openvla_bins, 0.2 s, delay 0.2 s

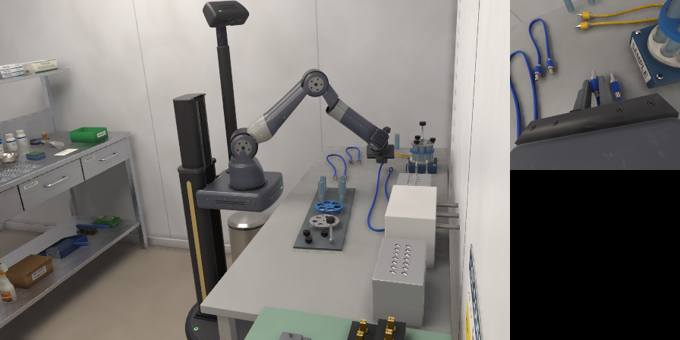R 557 -42 2026, 33 36 88, 93 2 -35, 16. Base. Camera 692, -9 -95 -31

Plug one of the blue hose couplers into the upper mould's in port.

126 94 114 131 133 117 0 128 128 128
